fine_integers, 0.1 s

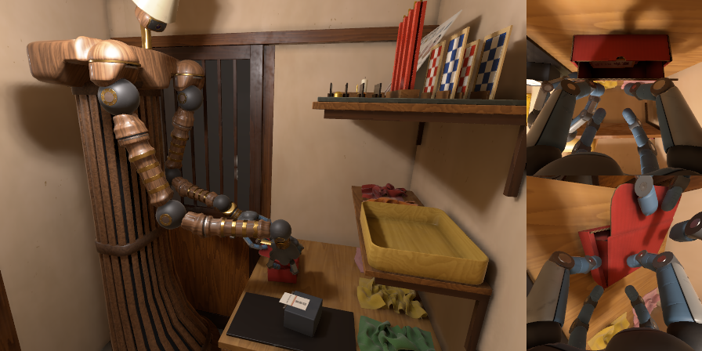R 640 28 929, 0 59 -81, 75 53 39, 70, tips 0 -45 179, 45 -1 179, 0 44 179, -45 0 179. L 536 106 979, 82 5 -57, -45 68 -58, 56, tips 0 38 179, 37 -1 178, 0 -38 179, -38 0 179. Base. Camera 815 -1073 1624, -25 93 -26, 97 26 2
63988,2781,92909,-11425,-25186,-8299,6956,0,-4477,17910,4523,-105,17886,42,4439,17905,-4454,-34,17866,53597,10605,97850,-9117,20158,-4115,5610,0,3811,17879,3651,-87,17842,-23,-3759,17916,-3750,-9,17877,0,0,0

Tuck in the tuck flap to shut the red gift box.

64044,2781,92905,-11426,-25191,-8290,6986,0,-4499,17905,4524,-32,17886,41,4415,17883,-4476,-37,17868,52769,10615,95124,-9109,20186,-4089,5593,0,3760,17895,3734,1,17876,-23,-3748,17920,-3751,-8,17880,3,-5,-2
